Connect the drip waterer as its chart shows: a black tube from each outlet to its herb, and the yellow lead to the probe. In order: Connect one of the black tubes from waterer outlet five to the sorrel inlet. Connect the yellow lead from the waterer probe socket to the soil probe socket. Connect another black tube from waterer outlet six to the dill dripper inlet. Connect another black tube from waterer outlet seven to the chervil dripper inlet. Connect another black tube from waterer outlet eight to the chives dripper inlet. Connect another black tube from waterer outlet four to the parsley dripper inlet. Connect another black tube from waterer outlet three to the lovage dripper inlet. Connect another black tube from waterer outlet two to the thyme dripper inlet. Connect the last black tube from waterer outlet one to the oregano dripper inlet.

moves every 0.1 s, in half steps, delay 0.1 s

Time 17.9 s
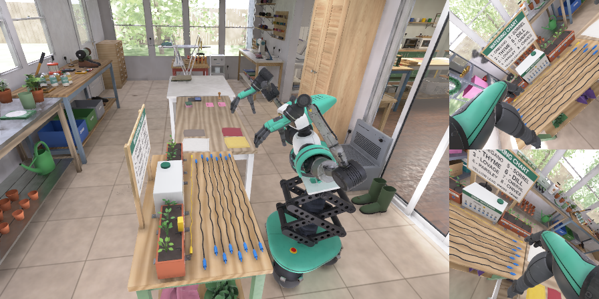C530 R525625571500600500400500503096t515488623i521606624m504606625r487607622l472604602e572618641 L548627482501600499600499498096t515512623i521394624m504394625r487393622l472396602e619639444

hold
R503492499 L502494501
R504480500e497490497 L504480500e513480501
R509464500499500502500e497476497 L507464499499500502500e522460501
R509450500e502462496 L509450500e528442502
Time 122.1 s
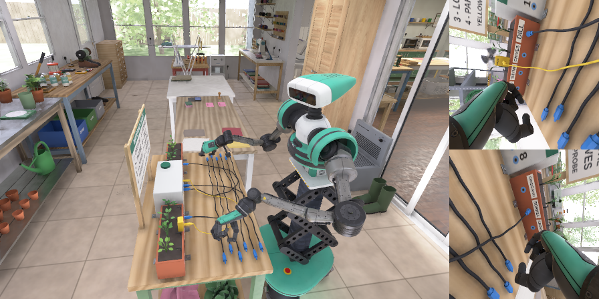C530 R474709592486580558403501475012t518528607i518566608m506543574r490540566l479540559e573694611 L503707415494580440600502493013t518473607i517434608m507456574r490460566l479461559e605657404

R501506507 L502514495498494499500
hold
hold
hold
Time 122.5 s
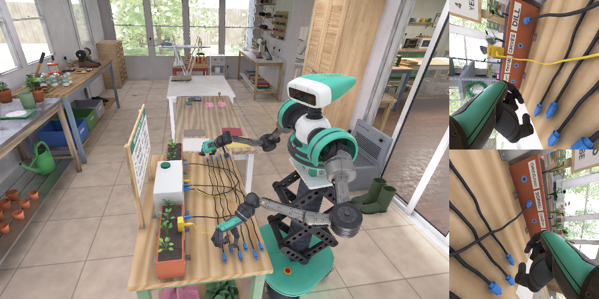C530 R474710594488580559402502478012t518528607i518566608m506543574r490540566l479540559e573694611 L504710414497580440600501497013t518473607i517434608m507456574r490460566l479461559e605658405

R503512503499500497500 L500512496499504502500
R503524508500500496500 L497524492500508504500
R503534512501498494500 L498534490500510504500
R504536511 L498538490500508504500
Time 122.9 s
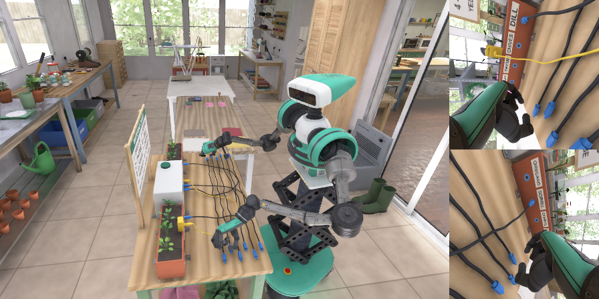C530 R475713595490580559403504478012t518528607i518566608m506543574r490540566l479540559e574694611 L503713413494580440600503494013t518473607i517434608m507456574r490460566l479461559e606658405

R503534508501498498500 L500536496501506503500
R501528503 L500530500
R500520500 L500520500
R501514498 L500514500
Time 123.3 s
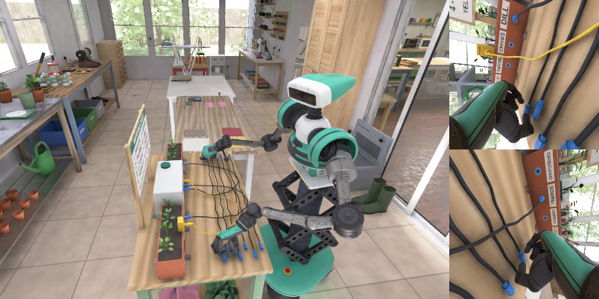C530 R475720596491580560403506477012t518528607i518566608m506543574r490540566l479540559e576695612 L503720412491580440599504490013t518473607i517434608m507456574r490460566l479461559e607660405

R500508500 L500506500
R500502500
L500502500
Rt500499500
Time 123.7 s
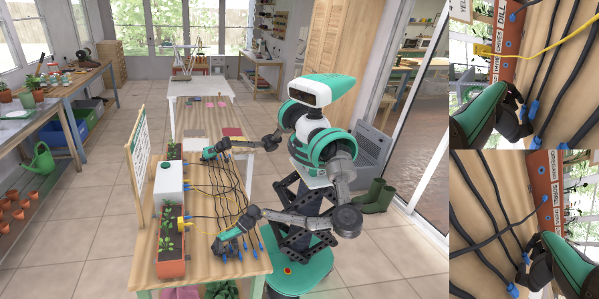C530 R475721596491580560403506477012t517528607i518566607m506543574r490540566l479540559e576695612 L503721412491580440599504490012t517472606i517434608m507456574r490460566l479461559e607660406

Rt500502500i500498501 L500502500500498500500t501497500i501503499
R497502501499500502500t500505500i500496501 L503500499500492500500t501495500i501506499
R494502504499500506500i500495500 L506500501500488500500
R496502505499502508500i500495500 L504500502500486500500i500505500
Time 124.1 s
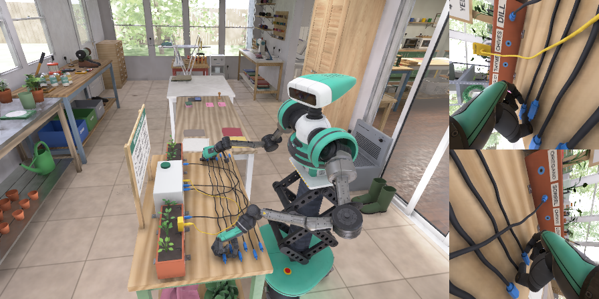C530 R475721596490580559403505477008t517531607i518564608m506543574r490540566l479540559e576695612 L504721412493580440600504494007t517469606i518438607m507456574r490460566l479461559e607661406

R498502504499502508500i501495500 L501500503500486500500i500504500
Ri501495500 Lt500499500i500505500
Rt501502500i501495500 Lt501500499i501502499
Rt501502499i500497499 Lt501493497i501507496m500500498r500500498l500500498
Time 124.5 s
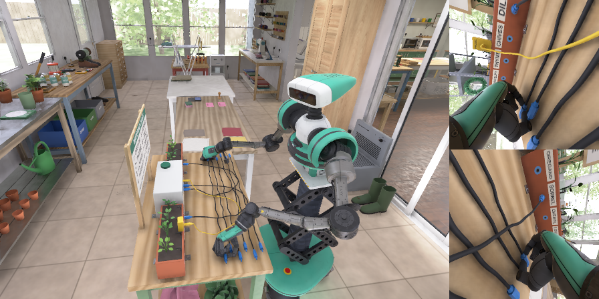C530 R474721597486580559403500477004t517532607i519559608m506543574r490540566l479540559e578695612 L504721412497580440600504501004t517468606i518442608m507456574r490460566l479461559e605663407

Rt501509495i501491495m500500497r500500497l500500498 Lt502488494i502510493m500500497r500500497
R499500502t502515492i503486491 L500496500t501493497i501506497m500500497r500500497l501500497
R499492502t502516492i503485491m500500497r500500497l500500497 L500492500t501496498i501504498m500500497r500500497
R504478502m500500497r500500497 L502476501t501496497m500500497r500500497l501499498
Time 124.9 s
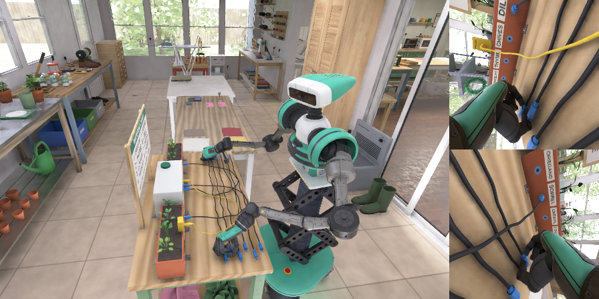C530 R474721597487580559403500477003t517533606i518558608m506543572r490540564l479540558e578695612 L504721412497580440600504501003t517467606i518442607m507456571r490460563l479461557e605663407

R508462501t501512494i502488494m500500497r500500497l501501498 L507460503m500500497r500500497l500500498
R520448500t501508496i501492496m500500497r500500497l501501498 L520448505498498499500t500493497i501507497m500500497r500500497l500500498
R531442503503500497500m500500497r500500497l500501498 L532442508498498495500
R552438506510500483500m500500497l500500498 L550436512496496480500i501508497m500500497r500499497l500499498
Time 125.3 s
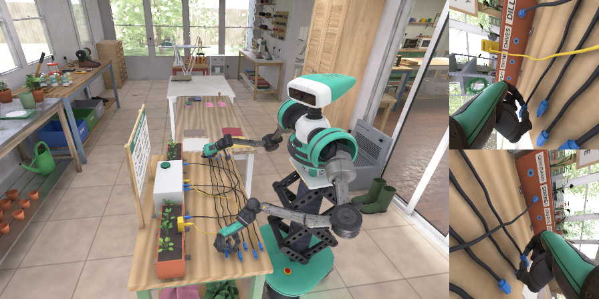C530 R477713597486580559403500477003t517533607i518557608m506543568r490540560l479540555e578694614 L507713413498579439600504502002t518466606i519442607m507456567r490460560l479461554e608658404

R570438510516500470500t501510495i502491495m500500497r500501497l500500498 L569434514493496466500t501491495i502510495m500500497l500499498
R588444514518502464500t501511494i502489494m500500497l500501498 L587440517493494457500t501489494i502511494
R596456515518502464500t501513493i502488493m500501498 L596452517493494457500t501488493i503512493m500499498r499499499l500499499
R583472511516502470500t501514492i502487491r499501499l500501499 L581470515494494464500t501486492i503513492
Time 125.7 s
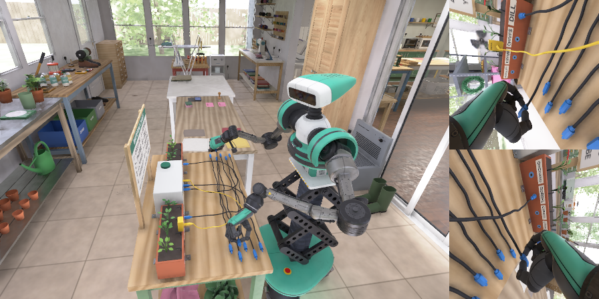C530 R493701599501574567405521479003t518533607i519557608m506544564r490541557l479541552e576692617 L522700416517575436598482505002t518466606i519442608m507456564r490459557l479459552e610650402

R562486508513502477500t502516491i503485491m500501499 L559486509495496473500t501485492i501515491r500499499l500499499
R546494505510502483500i503485490r500501499l500500499e509516480 L547494508497496479500i498514491r500498499
R540494505508500486500r500502499e528550418 L545496507496496480500
R544494505507500484500t502516491e546570356 L546496510497496479500
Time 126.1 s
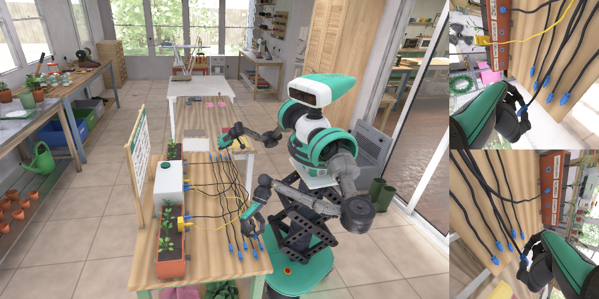C530 R505697601512568573409536482003t518533607i518557608m506545563r490542556l478542551e579696612 L535697418531568434593465508002t517466606i518442608m507455563r490458556l478458551e611648401

R558496507510498478500e553558346 L558498522495500473500
R563498507513494475500e551534374 L561500541494506469500
R524500500508480486500e530514428 L514500570497520479500
R476498491498466499500 L453498597500534491500e419578538
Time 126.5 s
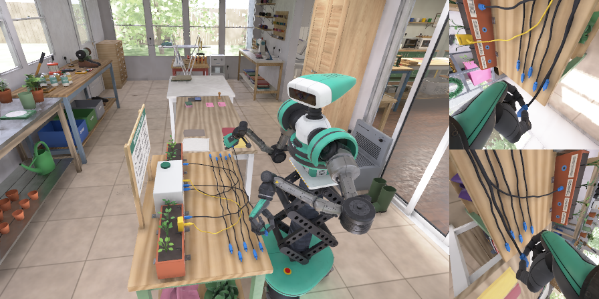C530 R517696602519561577415550481003t518533607i518557608m506545563r490543556l478542551e589704587 L547696424541559431586449508002t517466606i518442608m507455563r490457556l478458551e607653403

R444498488490458507500t501515492i503486492e490498508 L419500610501540498500e402580552
R435498488488458508500t500513493i502488493e482494536 L413500610500542500500t502490494i503511493e401564558
R436498486488458508500t501514492i503487492e479488556 L415500609501542503500t501492495i502509494e411546561
R439498485489458510500t501516491i503485491e481488551 L418502608501544503500t501490495i501511494
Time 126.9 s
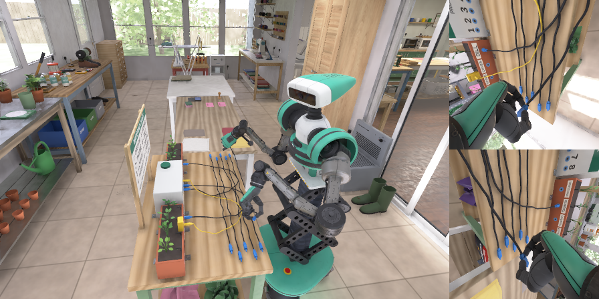C530 R505696599495566575423545455003t518533607i518557608m506545563r490543556l478542551e585703593 L530696446521559422584448483002t518466606i521443608m507455563r490457556l478458551e587667414

R436500486487456509500t501516490i503485490 L418502608503544503500t502489495i500512493
R436504486487456509500 L417504605504544502500t502487493i501514491
R433504487485456509500 L415506604506544501500t502486492i499514490
R433504487481454507500 L417508605507544499500t503486493
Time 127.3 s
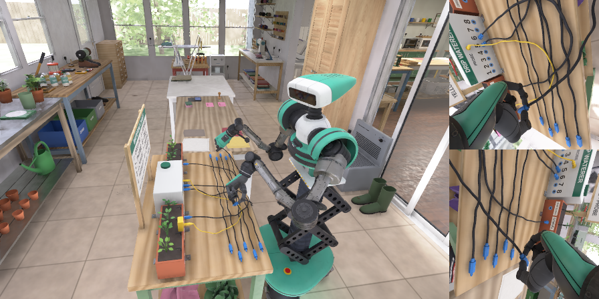C530 R491697596469571564438536430003t518533607i520557608m506545563r490543556l478542551e581701597 L512696468496560420575449458001t516465605i525444608m507455563r490457556l478458551e572671428

R434506490480452504500 L417508605509546500500t504487493
R434508490479452503500 L416510602512548499500t505487493
R433510492477452503500 L416512602512548499500
R432510491477452503500e448478507 L416514602512548497500
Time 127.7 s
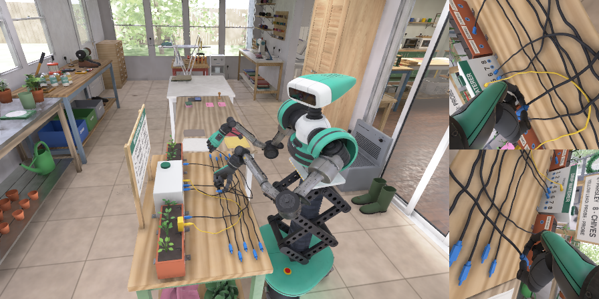C530 R477699593451577540465524410003t517534607i520557608m506545563r490543556l478542551e573698600 L494698490472564428556450434002t517465606i520443608m507455563r490457556l478458551e561670441

R432512491479452503500e441472504 L414514602514548498500
R432512491479452503500 L416514598514546498500
R434512494479454503500 L418514593514546498500
R441510495481458502500 L423514583512542499500
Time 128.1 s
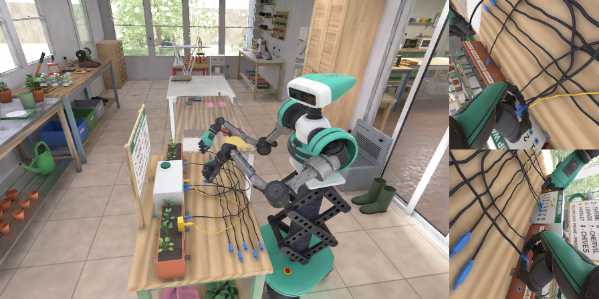C530 R462702590441581509497509400003t517534607i520557608m506545563r490543556l478542551e560691602 L476701511454570445530455416002t518466606i520443608m507455563r490457556l478458551e553667455

R443512494486472502500 L432514557509530500500
R447512491493484501500 L442514531506516501500
R451512491497494501500 L450514508
R458510492 L458514496504502502500
